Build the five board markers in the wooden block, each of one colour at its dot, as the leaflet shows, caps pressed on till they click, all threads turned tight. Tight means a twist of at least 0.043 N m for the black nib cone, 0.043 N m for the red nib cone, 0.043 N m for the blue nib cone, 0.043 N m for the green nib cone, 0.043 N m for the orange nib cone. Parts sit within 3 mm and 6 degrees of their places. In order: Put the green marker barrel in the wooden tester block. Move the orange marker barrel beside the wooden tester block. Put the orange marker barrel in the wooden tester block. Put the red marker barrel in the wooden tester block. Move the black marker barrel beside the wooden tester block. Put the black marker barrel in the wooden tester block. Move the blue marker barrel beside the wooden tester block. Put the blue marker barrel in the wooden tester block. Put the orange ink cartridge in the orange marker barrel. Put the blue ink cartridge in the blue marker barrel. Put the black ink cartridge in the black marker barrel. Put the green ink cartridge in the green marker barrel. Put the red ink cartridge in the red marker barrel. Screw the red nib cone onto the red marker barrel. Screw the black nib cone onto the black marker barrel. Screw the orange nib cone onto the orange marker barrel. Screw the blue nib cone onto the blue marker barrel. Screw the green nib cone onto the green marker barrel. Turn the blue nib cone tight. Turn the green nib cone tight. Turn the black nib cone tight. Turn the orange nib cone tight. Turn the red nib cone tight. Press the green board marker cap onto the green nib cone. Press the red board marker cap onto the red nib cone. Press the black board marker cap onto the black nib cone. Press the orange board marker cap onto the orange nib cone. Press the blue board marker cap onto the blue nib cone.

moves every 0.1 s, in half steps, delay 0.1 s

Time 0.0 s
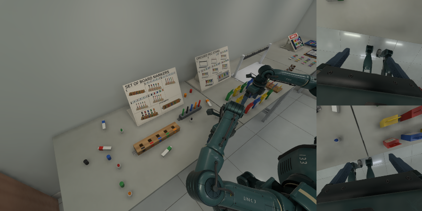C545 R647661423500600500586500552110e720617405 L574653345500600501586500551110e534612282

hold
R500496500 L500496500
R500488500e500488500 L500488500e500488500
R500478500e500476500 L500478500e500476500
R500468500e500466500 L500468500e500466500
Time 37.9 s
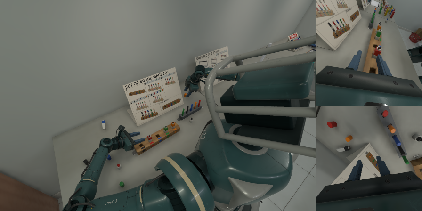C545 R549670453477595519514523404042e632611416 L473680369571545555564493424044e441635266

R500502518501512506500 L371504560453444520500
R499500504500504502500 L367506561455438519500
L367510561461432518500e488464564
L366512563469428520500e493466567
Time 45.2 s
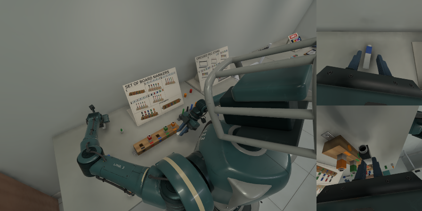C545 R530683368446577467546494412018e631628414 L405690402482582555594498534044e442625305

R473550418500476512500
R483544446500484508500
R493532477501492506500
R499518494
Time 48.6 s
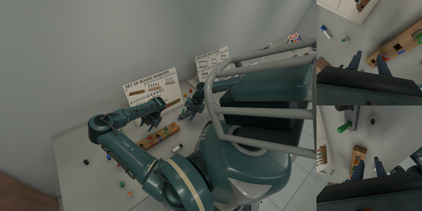C545 R547673398474595481592518465030e636614415 L484673376463593500584533457044e451602323

R562484626528456478500 L627512461458530502500
R561488624526456477500 L627516461457528500500e594522581
R558498619520462480500 L625524463457528500500e607514577
R552506610517470482500 L621532464457526500500e613520567
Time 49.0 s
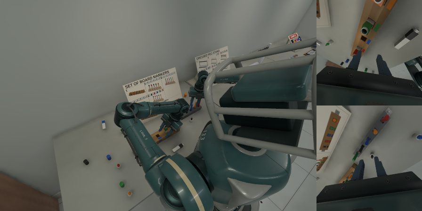C545 R560670424493600494600507498030e639610414 L511676367458588480570518431044e469604341

R535516575510482488500 L608546468467520498500
R518522537 L590558472477514496500
R506518511 L554552483487508496500
L523540493
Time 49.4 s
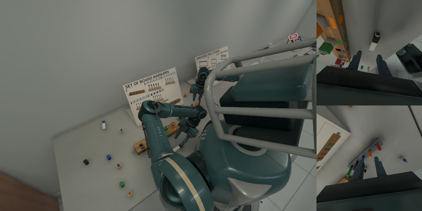C545 R566673437499600499600501510030e638610414 L533686360455583467560501420044e491612353

R498502500502500500500 L506522501
L500508500
R500500500
hold
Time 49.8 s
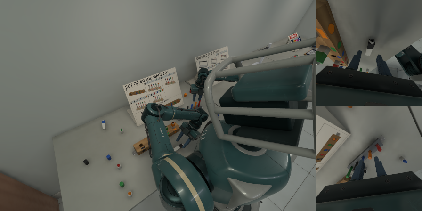C545 R566674437500600500600500510030e638610414 L534690360455582466560500420044e494616353

hold
hold
L500510500
L500522500500498502500
L498532500
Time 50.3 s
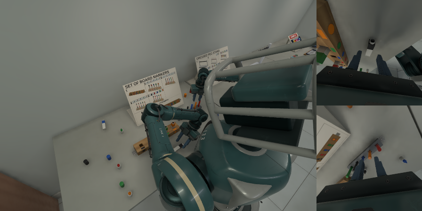C545 R566674437500600500600500510030e638610414 L534691360455583466560500420044e494616353

L500538500500500500469
L500534500
L500522502
L500510500
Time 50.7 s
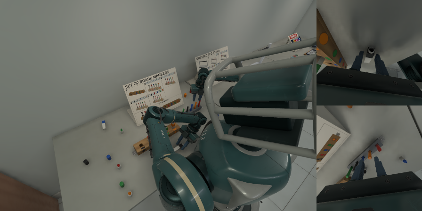C545 R566674438500600500600500510030e638610414 L534698360455582466560500420029e495621353

hold
hold
L500500500
L500500500500500500494
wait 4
L496482501500500498500
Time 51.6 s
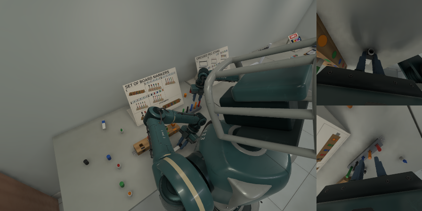C545 R566674437500600500600500510030e638610414 L534699360454582466560500420018e496622353

L488462500495504493500
L467446498482518473500e438464484
L444440495470534451500
L427444494464544432500
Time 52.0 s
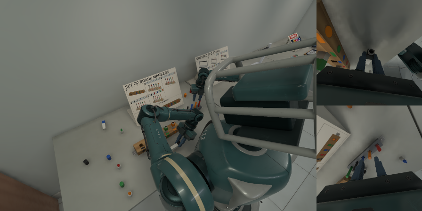C545 R567674438500600500600500510030e638610414 L529690360463585463551485415018e489617352

L422452495464548423500
L415460494468552419500
L415464494475552417500
L413468495483552414500
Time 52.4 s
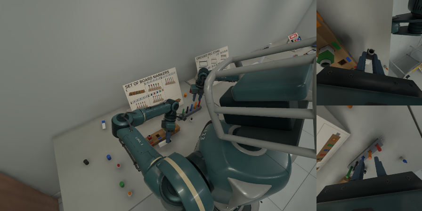C545 R566674437500600500600500510030e638610414 L512680359495586449500449414018e464616338

L407468496488552411500
L407474494494548409500
L407476494498546409500e476522462
L411486495504538418500e489502484
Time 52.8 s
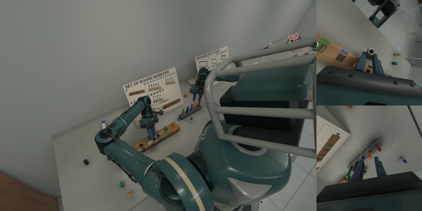C545 R566674437500600500600500510030e638610414 L492674359529573439439465429018e451622323

L416492498506530427500e500472508
Re498496500 L437504500505518452500e508470519
L464514501504510479500e510484518
L485514499e506494511
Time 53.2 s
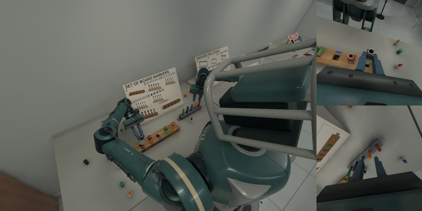C545 R566674438500600500600500510030e638610414 L476673359547557433419499441018e451620323

L496508499e502496502
hold
hold
hold
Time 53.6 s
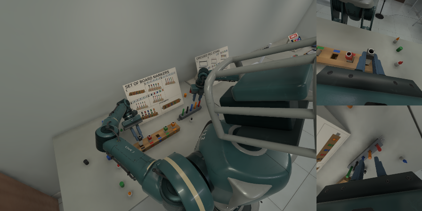C545 R566674437500600500600500510030e638609414 L475675359547558433418500443018e451619324

hold
L500506500500500498500
L500512500502500498500
L502518500
L500520500
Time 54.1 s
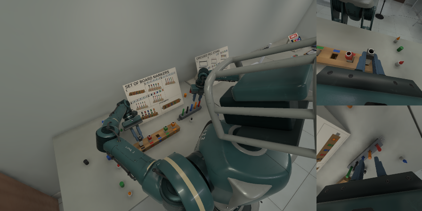C545 R566674437500600500600500510030e638609414 L475676359547557433418501443018e452620324

L500522500
L500524500
L500532500
L500532502
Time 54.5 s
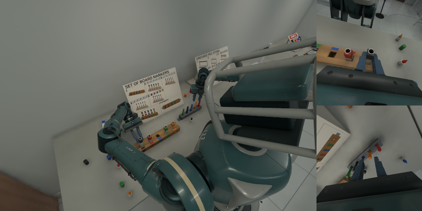C545 R566674437500600500600500510030e638609414 L476681358547557433418501443018e453622325

L500524500
L500514500
L500506500
hold
